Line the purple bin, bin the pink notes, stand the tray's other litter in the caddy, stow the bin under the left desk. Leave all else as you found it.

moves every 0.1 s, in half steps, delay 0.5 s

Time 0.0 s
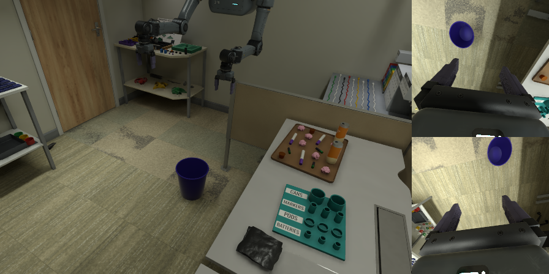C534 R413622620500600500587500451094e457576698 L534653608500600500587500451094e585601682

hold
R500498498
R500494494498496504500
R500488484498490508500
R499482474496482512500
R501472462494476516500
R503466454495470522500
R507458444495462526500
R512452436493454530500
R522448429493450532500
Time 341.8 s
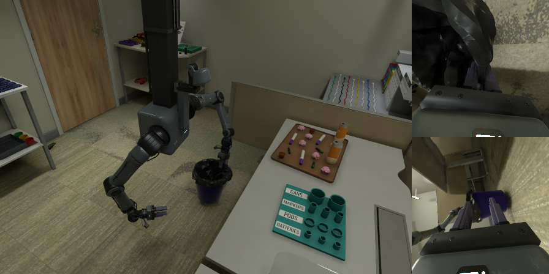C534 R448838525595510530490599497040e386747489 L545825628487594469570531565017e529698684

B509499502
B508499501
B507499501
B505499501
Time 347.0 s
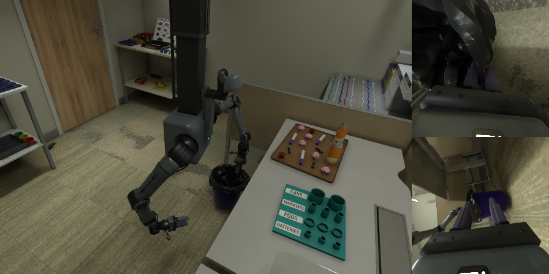C534 R484838507593510535490599497040e423747468 L576825613488594468567531568017e557698670

B506499501
B508499501
B509499501
B509499501
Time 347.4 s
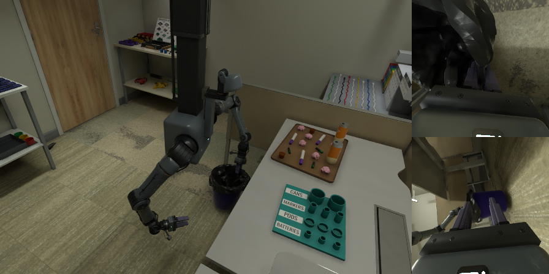C534 R485838507593510535490599497040e424747468 L576825614488594468566531568017e558698669

B509499502
B510498502
B510498502
B510499502
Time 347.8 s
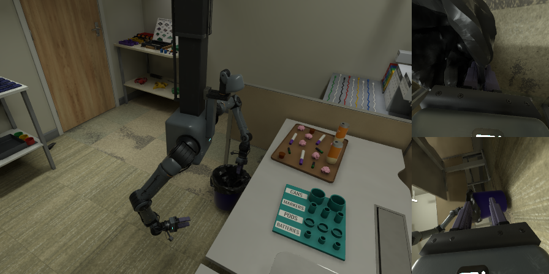C534 R488838505593510535490599497040e427747466 L579825612488594468566531568017e560698668

B510499502
B509499501
B508499501
B506499501
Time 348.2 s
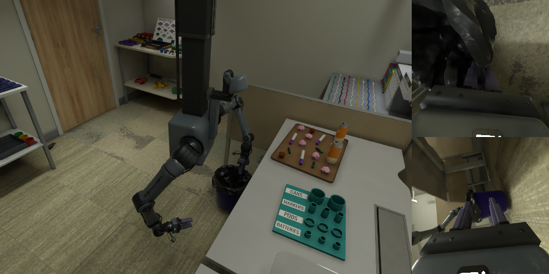C534 R491838504593510535490599497040e430747464 L582825611488594468566531568017e563698667

B505499501
B504499501
B503500501
hold
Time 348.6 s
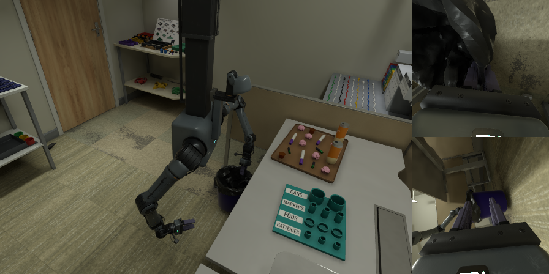C534 R496838502593510536491599497040e436747462 L586825609489594468566531569017e566698665

hold
hold
hold
hold
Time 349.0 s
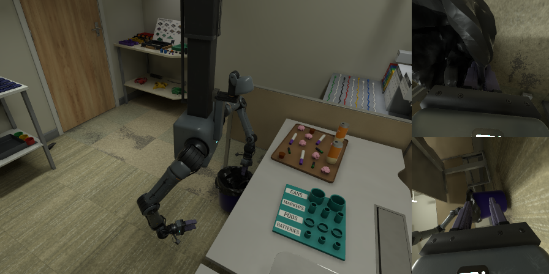C534 R498838500593510536490599497040e437747461 L588825609489594468565531569017e568698665

hold
hold
hold
hold
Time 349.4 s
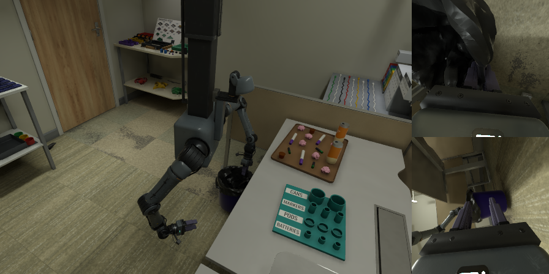C534 R498838501593510536491599497040e438747461 L588825609489594468565531569017e568698665

hold
hold
hold
L500514500
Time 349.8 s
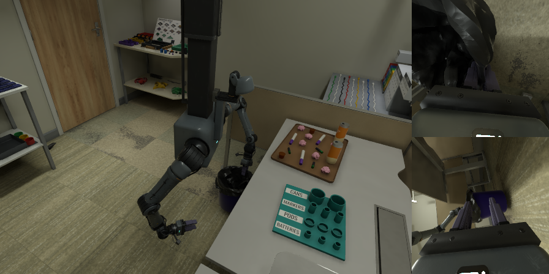C534 R498838501593510536490599497040e438747461 L588825609489594468565531569017e568698665

L500530500
L500534500
L500530500
L500524500
L500516500
